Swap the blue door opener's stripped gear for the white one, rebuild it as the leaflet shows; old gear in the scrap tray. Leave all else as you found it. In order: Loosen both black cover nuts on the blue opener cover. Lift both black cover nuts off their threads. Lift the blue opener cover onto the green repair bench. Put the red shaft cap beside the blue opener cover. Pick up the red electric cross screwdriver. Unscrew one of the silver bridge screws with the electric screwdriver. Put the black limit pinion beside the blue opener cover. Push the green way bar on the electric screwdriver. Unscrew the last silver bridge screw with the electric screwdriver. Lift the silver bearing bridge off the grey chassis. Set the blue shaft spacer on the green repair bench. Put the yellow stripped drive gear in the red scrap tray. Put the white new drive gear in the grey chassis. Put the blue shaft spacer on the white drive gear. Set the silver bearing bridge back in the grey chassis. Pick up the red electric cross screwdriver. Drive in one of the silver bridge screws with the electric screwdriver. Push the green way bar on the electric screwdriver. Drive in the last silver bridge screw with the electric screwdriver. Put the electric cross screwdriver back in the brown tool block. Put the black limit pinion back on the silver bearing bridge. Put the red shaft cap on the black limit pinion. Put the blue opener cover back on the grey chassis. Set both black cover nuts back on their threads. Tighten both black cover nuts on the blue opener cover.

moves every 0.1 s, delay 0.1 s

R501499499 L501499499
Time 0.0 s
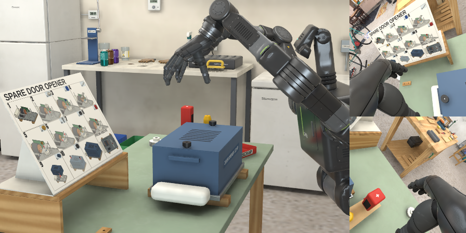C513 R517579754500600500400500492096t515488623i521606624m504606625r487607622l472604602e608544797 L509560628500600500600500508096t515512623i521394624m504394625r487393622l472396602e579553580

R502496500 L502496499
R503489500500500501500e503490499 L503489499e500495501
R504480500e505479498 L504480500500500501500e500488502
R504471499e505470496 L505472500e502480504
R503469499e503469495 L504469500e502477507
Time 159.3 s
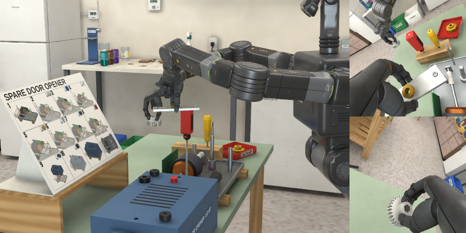C513 R477619778499600500414499552021t515527624i524562625m507565626r490542556l478542551e571556797 L500590676500600500509500400034t515478624i523429625m506429625r490457556l478458551e551556595

R523460453499497499500
R522460453500497499500
R522460453500497500500e497482494
R522462452500496500500e495481492
R523463452500496499500e492481489
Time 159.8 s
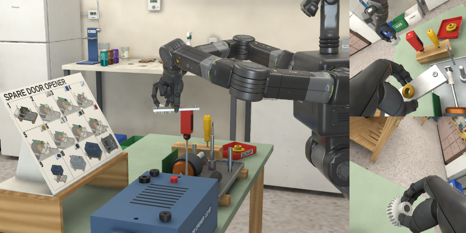C513 R488601756498600500412499547021t515527624i525562625m507565626r490543556l478542551e571549796 L500590676500600500509500400034t515478624i523429625m506429625r490457556l478458551e551556595

R524466450500496499500e490482487
R525471448500497499500e488480484
R526479446500496499500
R525485446500496499500
R523492453
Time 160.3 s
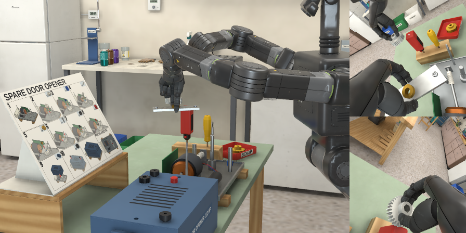C513 R500589732499600500409499542021t515527624i525562625m507565626r490543556l478542551e566540788 L500590676500600500509500400034t515478624i523429625m506429625r490457556l478458551e551556595

R518496464500498500500
R511499479
hold
hold
hold
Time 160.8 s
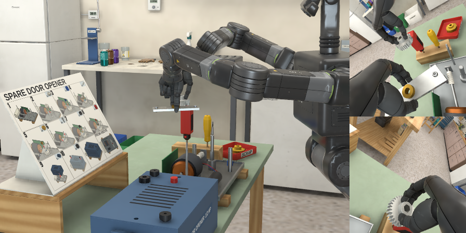C513 R505589722499600500408499540021t515527624i525562625m507565626r490543556l478542551e562538784 L500590676500600500509500400034t515478624i523429625m506429625r490457556l478458551e551556595

hold
hold
B500502498
B499510493
B498521485
B497532477
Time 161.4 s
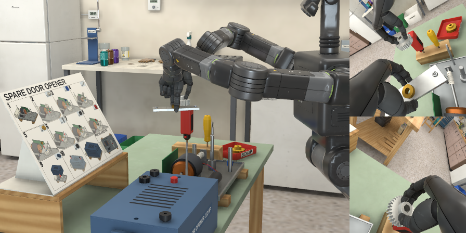C513 R505589722500600500409500541021t515527624i525562625m507565626r490543556l478542551e565538781 L500590676500600500507500400034t515478624i523429625m506429625r490457556l478458551e550556593

B497543470
B497551464
B497559458
B497563454
B496567451
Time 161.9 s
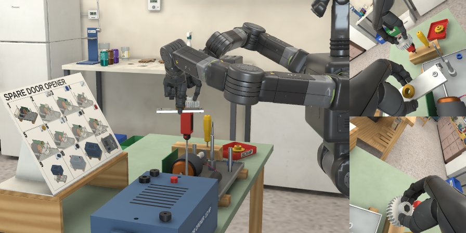C513 R514589712499600500414499551021t515527624i525562625m507565626r490543556l478542551e578538767 L504590667500600500497500400034t515478624i523429625m506429625r490457556l478458551e544556581

B496570449
B496569451
Rt503522493 B497566453
B497563455
B497557459
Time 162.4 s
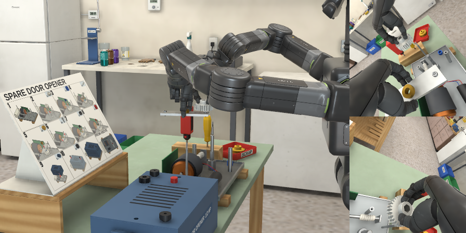C513 R525589697499600501424499565021t515527624i525562625m507565626r490543556l478542551e598538740 L508590654500600500479500402034t515478624i523429625m506429625r490457556l478458551e532556563

B497548465
B497540471
B498530479
B499518487
Lt502466488i499517495m499518493
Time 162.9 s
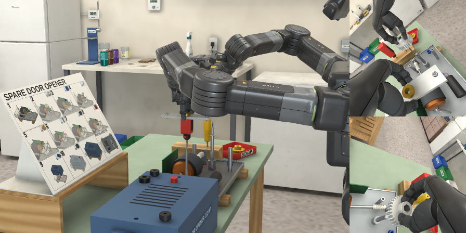C513 R531589685500600501432499574021t516527624i525562625m507565625r490543556l478542551e609538719 L508590645500600500468500405034t515478624i523429625m506429625r490457556l478458551e522556552

hold
hold
hold
hold
hold
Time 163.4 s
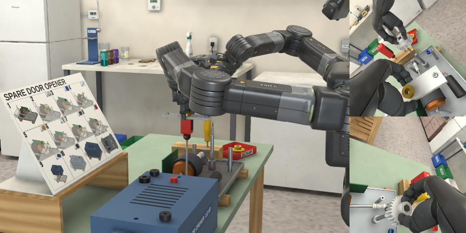C513 R532589686500600500433500574021t516527624i525562625m507565625r490543556l478542551e610538718 L509590646500600500467500406034t514478624i524429625m506429625r490457556l478458551e521556551

hold
hold
hold
hold
hold
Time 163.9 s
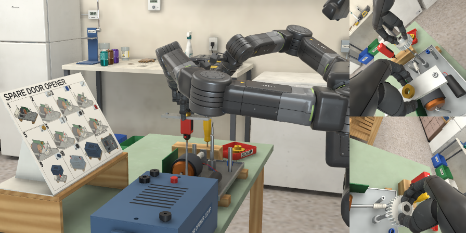C513 R532589685500600500433499574021t516527624i525562625m507565626r490543556l478542551e609538718 L509590645500600500467500406034t514478624i524429625m506429625r490457556l478458551e521556551

hold
R501509499
R501521500
R502533501
R501536501 Lt504466488
R502533500
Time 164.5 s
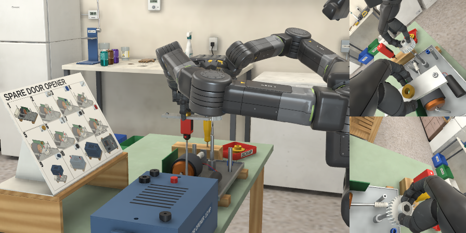C513 R532598686500600501433499574021t516527624i525562625m507565626r490543556l478542551e608543719 L509590645500600500467500406034t514478624i524429625m506429625r490457556l478458551e521556551

R501525499
R501513499
R501505499
hold
hold
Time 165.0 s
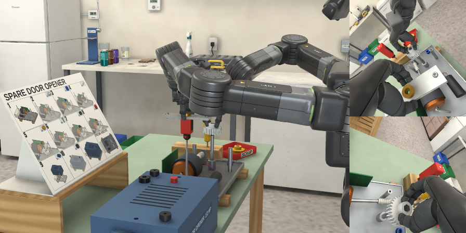C513 R532607686500600501433499574021t516527624i525562625m507565625r490543556l478542551e608546720 L509590645500600500467500406034t514478624i524429625m506429625r490457556l478458551e521556551

hold
R500501499500497500500
R499505498500495500500
R500507499
R500506499 Lt505466488
R500503499
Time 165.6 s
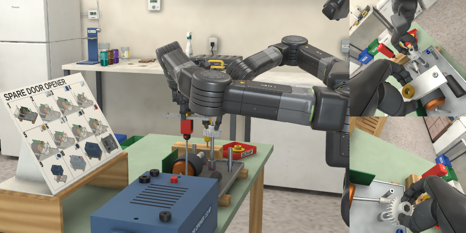C513 R532610686500600500430500571021t516527624i525562625m507565625r490543556l478542551e608548720 L509590645500600500467500406034t514478624i524429625m506429625r490457556l478458551e521556551

hold
hold
hold
R501509499
R501519499i497491497m499487494
